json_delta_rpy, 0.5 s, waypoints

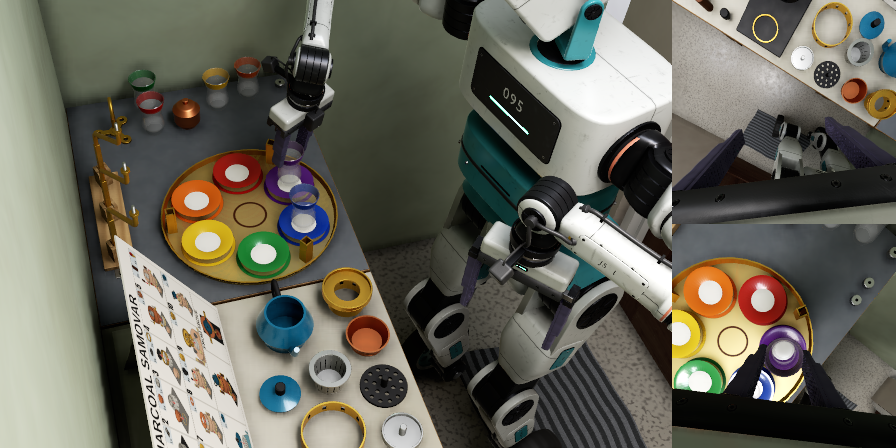R 347 -358 105, 6 -19 -98, -96 -28 0, 54. L 300 240 258, 0 0 -100, 43 -90 0, 128. Base. Camera 957 722 1352, -36 -53 -76, -86 51 5

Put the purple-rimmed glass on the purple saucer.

{"right": {"position": {"x": 1.0, "y": 1.7, "z": -10.0}, "rotation": {"roll": -0.2, "pitch": 0.4, "yaw": 0.2}, "grip": 0.55}, "left": {"position": {"x": -0.5, "y": -0.9, "z": -0.5}}}
